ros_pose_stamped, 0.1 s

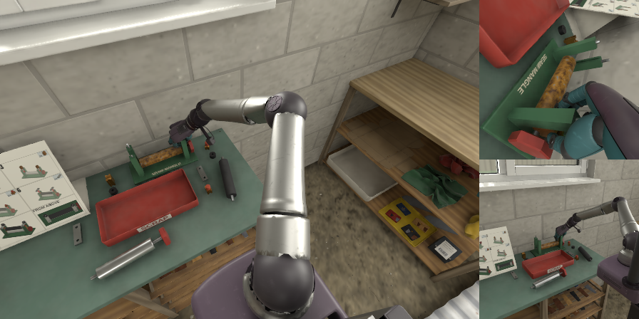R 719 14 90, 47 -5 -88, 3 100 -4, 16, tips 15 31 124, 24 62 125, 7 62 125, -10 40 62, -21 40 56. Base. Camera 11 117 803, 55 -30 -78, -47 -88 0
pose: {position: {x: 0.7188, y: 0.0135, z: 0.0904}, orientation: {x: 0.007, y: 0.970, z: -0.024, w: 0.241}}
gripper: {position: 0.0158}
thumb: {thumb_x: 0.0147, thumb_y: 0.0313, thumb_z: 0.1238}
index: {index_x: 0.0237, index_y: 0.0619, index_z: 0.1252}
middle: {middle_x: 0.0066, middle_y: 0.0622, middle_z: 0.1245}
ring: {ring_x: -0.0102, ring_y: 0.0402, ring_z: 0.0619}
little: {little_x: -0.0210, little_y: 0.0399, little_z: 0.0561}
base: {forward: 0.0000, left: 0.0000, turn_left: 0.000}

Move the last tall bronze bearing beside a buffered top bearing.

pose: {position: {x: 0.7192, y: 0.0139, z: 0.1107}, orientation: {x: 0.007, y: 0.970, z: -0.024, w: 0.241}}
gripper: {position: 0.0006}
thumb: {thumb_x: 0.0164, thumb_y: 0.0421, thumb_z: 0.1210}
index: {index_x: 0.0227, index_y: 0.0553, index_z: 0.1231}
middle: {middle_x: 0.0063, middle_y: 0.0569, middle_z: 0.1225}
ring: {ring_x: -0.0102, ring_y: 0.0406, ring_z: 0.0592}
little: {little_x: -0.0206, little_y: 0.0396, little_z: 0.0546}
